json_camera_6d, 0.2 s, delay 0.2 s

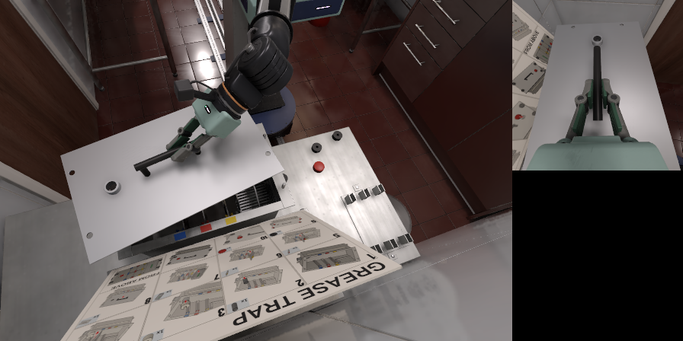R -153 -39 511, -74 58 33, -48 -81 34, 13. Camera 767, 6 -42 -91
{"arm": {"position": [-0.153, -0.039, 0.511], "rotation": [-0.468, -0.096, -0.878, -0.482, -0.806, 0.345], "gripper": 0.013}}

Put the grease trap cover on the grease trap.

{"arm": {"position": [-0.112, -0.014, 0.545], "rotation": [-0.509, -0.180, -0.842, -0.326, -0.865, 0.381], "gripper": 0.000}}
